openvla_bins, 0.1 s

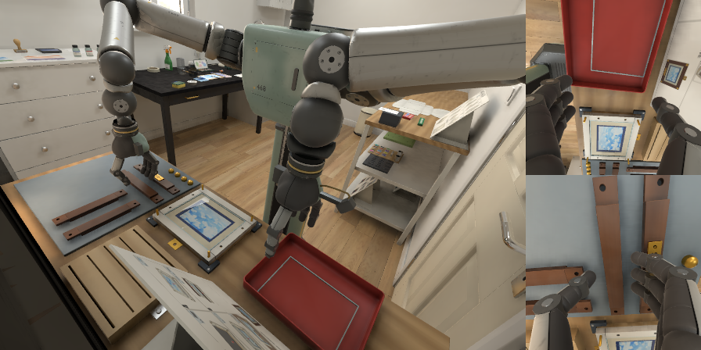R -388 4 731, -11 82 56, 60 -40 69, 46, tips 0 -32 145, 23 31 147, 0 31 147, -23 31 147. L 52 113 480, -12 83 55, -60 39 -70, 105, tips 0 62 145, 23 -60 147, 0 -61 146, -23 -60 147. Base. Camera 498, 11 -82 -56

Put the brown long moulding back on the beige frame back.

128 133 131 128 127 127 75 128 130 128 128 126 128 128 127 128 128 127 128 128 128 128 128 128 128 213 128 128 128 128 128 128 128 128 128 128 128 128 128 128 128
